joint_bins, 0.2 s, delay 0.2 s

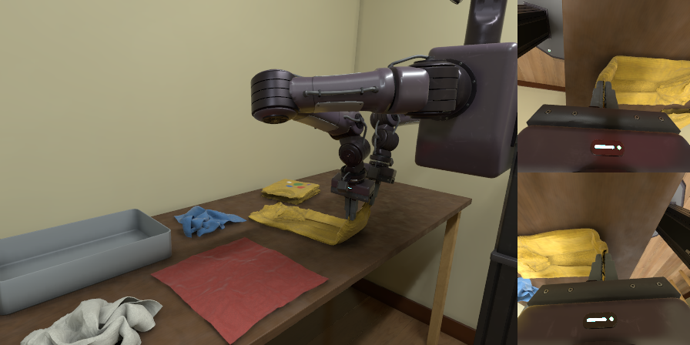R joints 66 47 -85 128 -74 -18 65, 324 -74 908, 2 26 -96, -98 -17 -6, 5. L joints 87 48 -110 138 -61 -24 92, 295 90 909, 11 -24 -97, 98 17 7, 3. Torso joints 771. Base. Camera -195 935 1271, 70 -67 -25, -69 -73 2

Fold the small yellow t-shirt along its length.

142 118 125 108 127 146 123 14 134 131 133 113 125 150 116 5 127 128 128 128
